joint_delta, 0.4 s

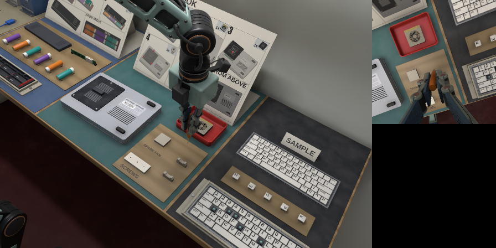R joints 23 41 -17 89 20 49 -43, 513 -313 132, 10 1 -99, -9 -100 -2, 11. Torso joints 370. Base. Camera 21 -596 739, 59 35 -73, 59 -80 9

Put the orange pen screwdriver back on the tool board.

R580488576579567362353495 B500500500
